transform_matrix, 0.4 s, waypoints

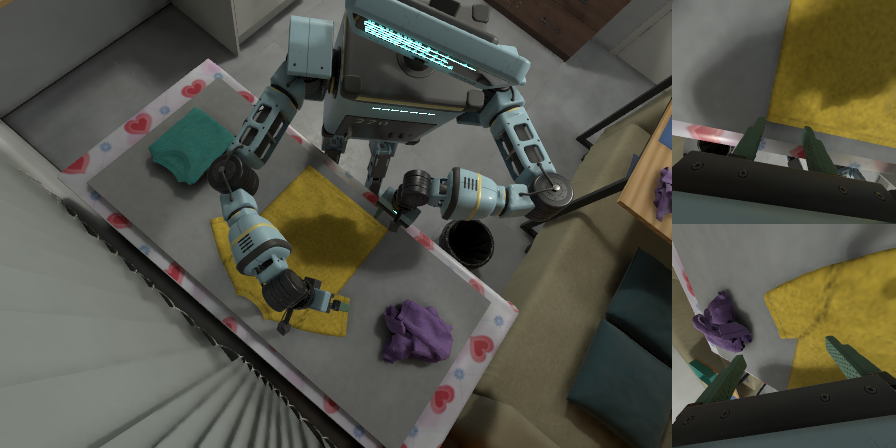R 603 -164 125, 3 53 -85, -26 -81 -52, 110. L 358 18 87, 11 -9 -99, -62 -78 0, 50. Base. Camera 684 -285 1086, -29 14 -95, -1 99 16
right matrix: 0.965 -0.262 0.034 0.603 -0.239 -0.811 0.534 -0.164 -0.112 -0.523 -0.845 0.125; gripper: 0.110
left matrix: 0.776 -0.620 0.112 0.358 -0.614 -0.784 -0.088 0.018 0.142 -0.001 -0.990 0.087; gripper: 0.050
base: 0.000 0.000 0.000

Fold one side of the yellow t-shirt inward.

right matrix: 0.885 -0.459 0.073 0.622 -0.465 -0.873 0.150 -0.109 -0.005 -0.167 -0.986 0.075
